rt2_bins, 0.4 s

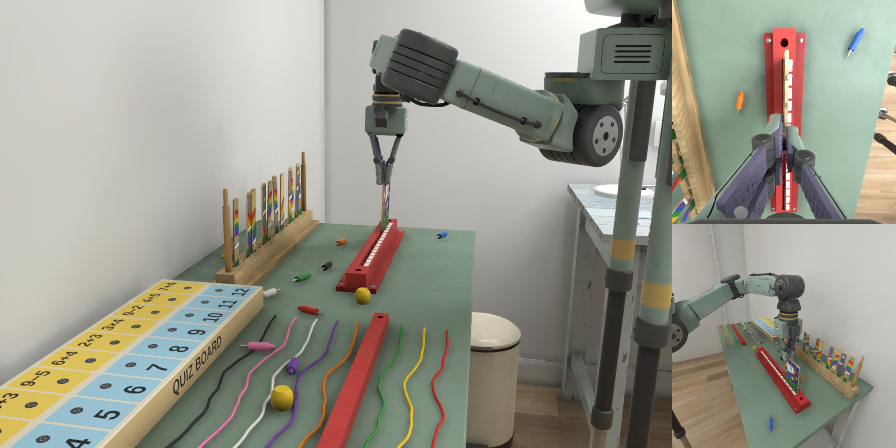R 594 -134 917, 2 0 -100, -100 0 -2, 2. Base. Camera 395 1236 1145, 21 -95 -23, -98 -22 0

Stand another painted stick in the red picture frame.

0 127 128 126 128 128 128 255 128 128 128
